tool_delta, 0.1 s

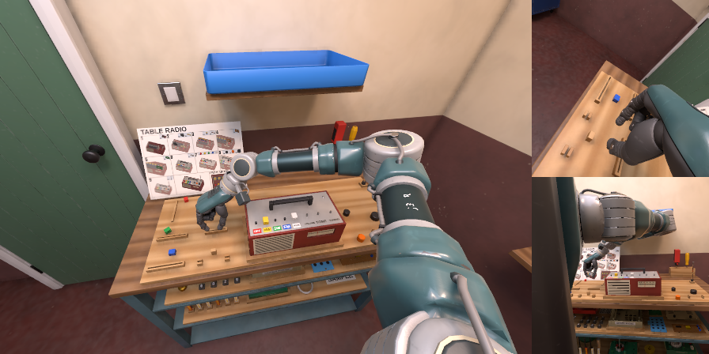R -158 492 355, -4 99 -13, -98 -6 -16, 11, tips 15 29 125, 15 66 126, 6 44 74, -10 40 66, -22 39 60. Base. Head -31 40. Camera 629, 0 64 77, 100 0 0

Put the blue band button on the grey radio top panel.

R494554527499494500501t500500500i499499500m500500500r500500500l500500499
